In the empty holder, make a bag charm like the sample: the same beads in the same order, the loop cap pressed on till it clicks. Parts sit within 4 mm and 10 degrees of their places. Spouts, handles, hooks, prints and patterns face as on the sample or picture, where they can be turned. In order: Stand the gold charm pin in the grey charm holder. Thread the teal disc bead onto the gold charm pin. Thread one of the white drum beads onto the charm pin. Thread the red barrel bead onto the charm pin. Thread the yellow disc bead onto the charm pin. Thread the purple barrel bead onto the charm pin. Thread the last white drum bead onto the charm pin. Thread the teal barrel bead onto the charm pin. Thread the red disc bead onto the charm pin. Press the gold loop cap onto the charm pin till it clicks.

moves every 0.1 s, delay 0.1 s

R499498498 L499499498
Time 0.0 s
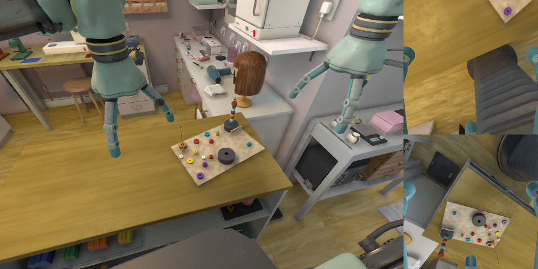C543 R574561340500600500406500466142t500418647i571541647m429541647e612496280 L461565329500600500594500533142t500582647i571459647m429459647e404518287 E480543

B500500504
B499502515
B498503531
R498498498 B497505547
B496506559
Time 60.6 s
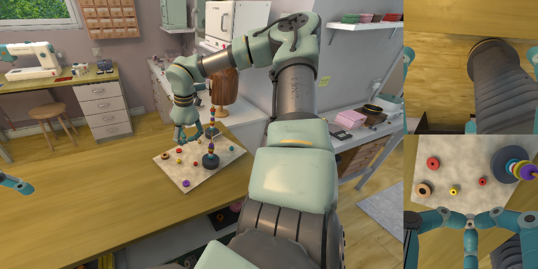C536 R487598377499600500553500415011t500486632i512506632m488507632e550516352 L408568284500600500555500583142t500582647i571459647m429459647e388521218 E443536

R553471505
R545481504
R531491503
R517496501
R507498500t500504498i497497497m504496497
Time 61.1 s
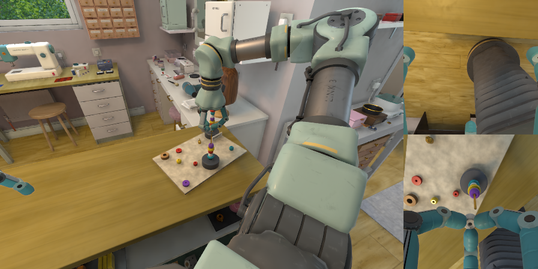C536 R507588380499600500553500415011t500486632i512506632m488507632e567515344 L408568284500600500555500583142t500582647i571459647m429459647e388521218 E443536

hold
hold
hold
R501503499
R500506500
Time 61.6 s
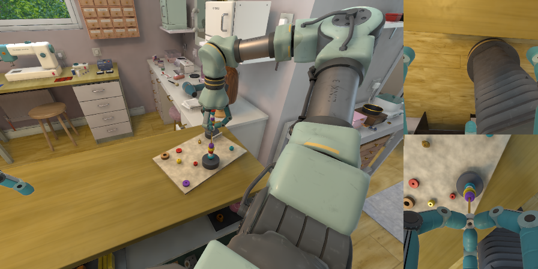C536 R508588380500600500553500415011t500486633i512506632m488506633e568514343 L408568284500600500555500583142t500582647i571459647m429459647e388521218 E443536

R500509500
R500511499
R500518498e501515508
R500526498
R500531498
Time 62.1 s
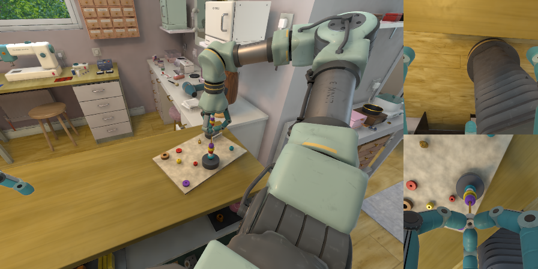C536 R508592381500600500553500415011t500486633i512506632m488506633e567517345 L408568284500600500555500583142t500582647i571459647m429459647e388521218 E443536

R501530499t500503498i497498498m503498498
R501521499t500501499i499499499m501499499
R501511498t500499500i501500500m499500500
R501503498t500498500i502501500m498501500
Rt500496500i503502500m497502500
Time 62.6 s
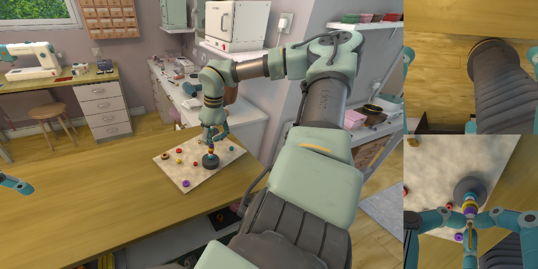C536 R508603380500600500553500415012t500485632i512506632m488506633e568524348 L408568284500600500555500583142t500582647i571459647m429459647e388521218 E443536

Rt500496500i504503500m496503500
Rt500497500
Ri502502501
Rm499501500
R500491498t500497500i503502500m497502500
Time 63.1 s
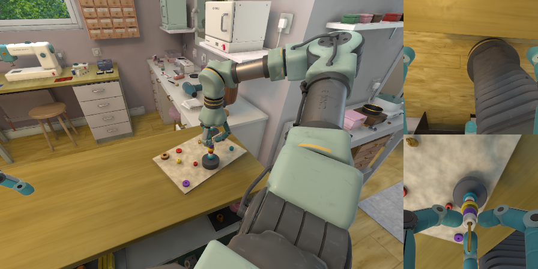C536 R508604380500600500553500415022t500481632i516509632m483509633e568524348 L408568284500600500555500583142t500582647i571459647m429459647e388521218 E443536

R500478498i503502500
R502461500
R505446502
R511448507
R519465515
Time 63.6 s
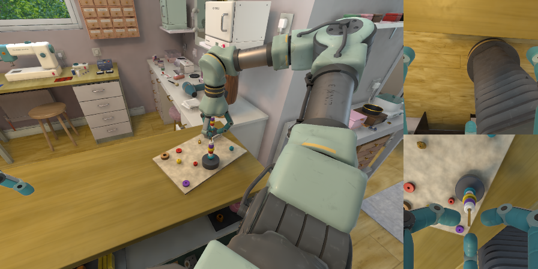C536 R509592381500600500553500415028t500478633i519511633m481511633e568518345 L408568284500600500555500583142t500582647i571459647m429459647e388521218 E443536

R528493523
R534521529
R537542531
R536554529
R533559526
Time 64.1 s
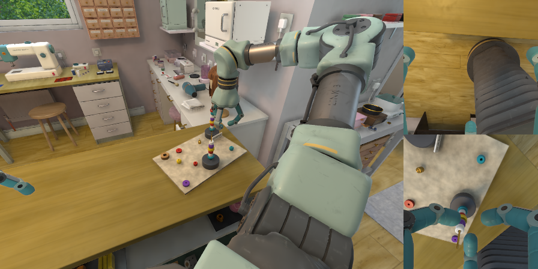C536 R521594392500600500553500415028t500478633i519511633m481511633e571518344 L408568285500600500555500583142t500582647i571459647m429459647e388521218 E443536

R529561523
R525557519
R519549514
R512535509
R506519503
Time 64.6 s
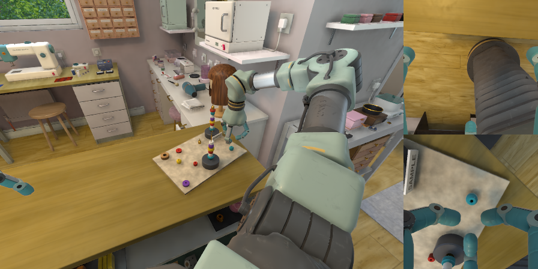C536 R531618400500600499553500415028t500478633i519511633m481511633e572532348 L408568284500600500555500583142t500582647i571459647m429459647e388521218 E443536

R503506500
hold
hold
hold
R500509499
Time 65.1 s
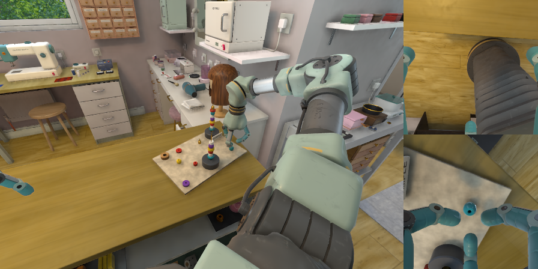C536 R532621401500600500553500415028t500478633i519511633m481511633e572535349 L408568284500600500555500583142t500582647i571459647m429459647e388521218 E443536

R500518499
R500525498
R501522498t500505500i496498500m504498500
R500515498t500506500
Ri496498500m504498500
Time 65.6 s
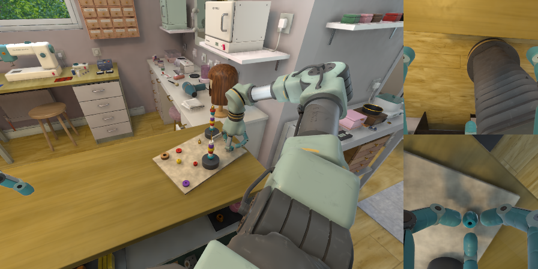C536 R532629401500600500553500415024t500480633i518510633m482510633e572539351 L408568284500600500555500583142t500582647i571459647m429459647e388521218 E443536

R500502498t500504500i496497500m504498500
Rt500503500i496497500m504498500
Rt500499500i499500500m501500500
Rt500500499i497499498m503498498
R501499499t500503497i494497496m505497496
R501499499t500505497i493496495m507496495
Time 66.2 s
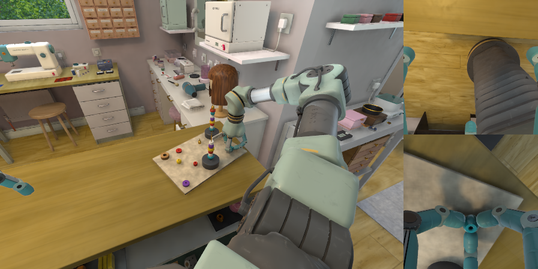C536 R532630401500600500553500415017t500484633i514508633m486508633e572541351 L408568284500600500555500583142t500582647i571459647m429459647e388521218 E443536

R500492498
R499479497
R495462493e503483494
R489446487
R481437481
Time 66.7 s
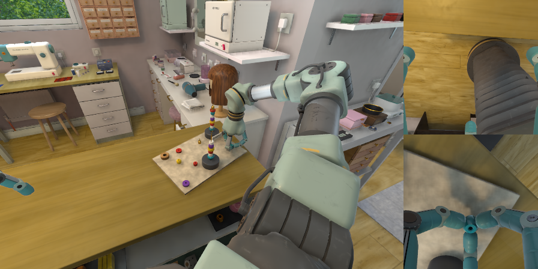C536 R531626401500600500553500415015t500485632i513508632m486508632e572538350 L408568284500600500555500583142t500582647i571459647m429459647e388521218 E443536

R476435476
R471437472
R468440469
R466444466
R464450464
